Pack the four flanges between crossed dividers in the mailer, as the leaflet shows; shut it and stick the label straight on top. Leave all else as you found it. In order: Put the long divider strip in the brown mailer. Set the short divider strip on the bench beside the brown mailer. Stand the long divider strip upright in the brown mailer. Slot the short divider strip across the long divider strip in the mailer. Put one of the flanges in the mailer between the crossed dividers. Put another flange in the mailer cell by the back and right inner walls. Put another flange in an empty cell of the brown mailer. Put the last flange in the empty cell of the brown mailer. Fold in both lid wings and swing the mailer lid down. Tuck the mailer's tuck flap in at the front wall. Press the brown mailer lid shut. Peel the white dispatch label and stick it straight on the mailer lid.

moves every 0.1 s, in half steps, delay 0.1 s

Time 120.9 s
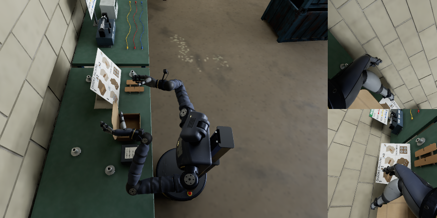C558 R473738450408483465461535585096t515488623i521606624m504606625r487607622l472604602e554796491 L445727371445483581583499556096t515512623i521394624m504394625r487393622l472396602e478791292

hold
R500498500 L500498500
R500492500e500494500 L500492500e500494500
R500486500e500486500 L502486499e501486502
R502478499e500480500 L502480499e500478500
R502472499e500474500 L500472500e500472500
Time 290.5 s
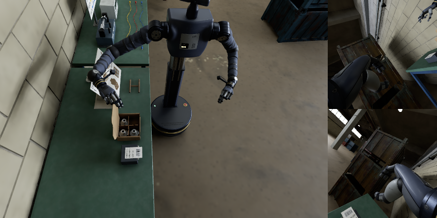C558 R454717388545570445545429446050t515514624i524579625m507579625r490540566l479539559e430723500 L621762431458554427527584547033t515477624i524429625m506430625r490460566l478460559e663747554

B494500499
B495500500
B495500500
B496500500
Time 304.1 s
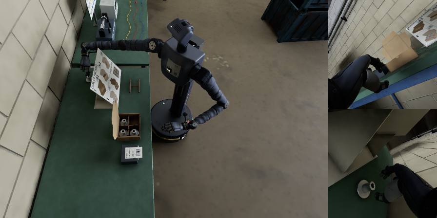C558 R359803519476589461537472412050t515514624i524579625m507579625r490540566l479539559e434767572 L525814396418554481553584512033t515477624i524429625m506430625r490460566l478460559e642798450

R502544499
R503530500
R501516502
R500506500
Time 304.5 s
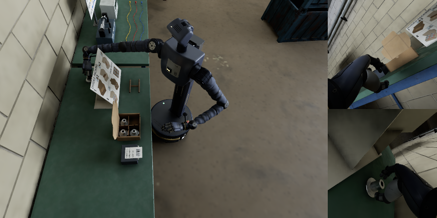C558 R359812519476589462538472412050t515514624i524579625m507579625r490540566l479539559e434770570 L525814396418554481553584512033t515477624i524429625m506430625r490460566l478460559e642798450

hold
hold
R500500500t500505500i500496500m500496500
Rt500513500i500488500m500488500
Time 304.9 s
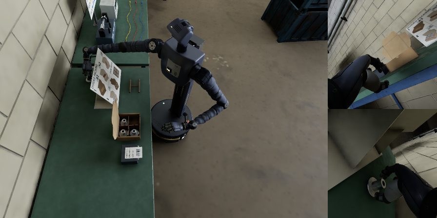C558 R359812518476589462538472412050t515514624i524579625m507579625r490540566l479539559e434770570 L525814396418554481553584512033t515477624i524429625m506430625r490460566l478460559e642798450

Rm500488500
Rt500511500i500488500m500488500
Rt500499500i499500500m500499500
Rt501506498i499499499m499497498r500500498l500500499
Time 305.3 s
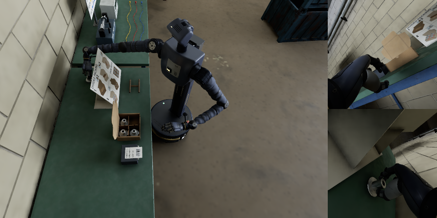C558 R359812518476589462538472412030t515524625i524568625m507568626r490540566l479539559e434770570 L525814396418554481553584512033t515477624i524429625m506430625r490460566l478460559e642798450

Rt502514496i499496498m499495497r500500497l500500497
Rt502518495i499492498m499492497l501500497
R500498500r500500497
R500488500t501517496i499490498m500490497r500500497l501501498
R500474500l500500498
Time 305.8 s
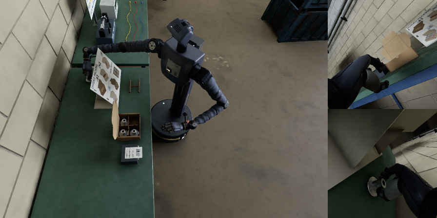C558 R359813519476589462538472412026t515527624i523568625m506568625r490540563l479539557e434770570 L525814396418554481553584512033t515477624i524429625m506430625r490460566l478460559e642798450

R498448501t501518495r500500497l500500498
R498424504r500500497l500500498
R496408508
R493406511r500501497l500501498
